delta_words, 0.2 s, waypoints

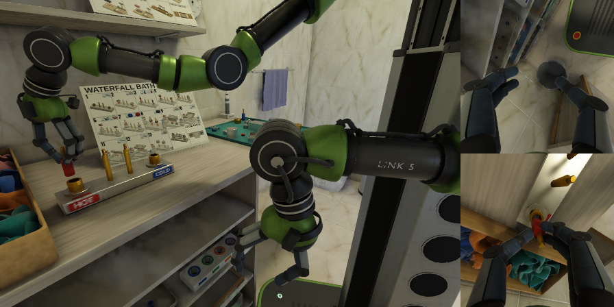R -395 186 478, 7 100 -1, 99 -7 -12, 11, tips 0 -14 145, 12 14 146, -12 14 146. L 47 341 294, -36 93 9, 90 38 -21, 60, tips 0 39 145, 12 -38 146, -12 -38 146. Base. Camera 314, -1 36 93, 100 2 0

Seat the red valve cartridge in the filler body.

R left 1 down 6 away 1 tipaway 0 close 11t500514494i500489495m500487495 L up 1 away 1 tipaway 0 open 1t500500500i500499500m500499500 B500500500
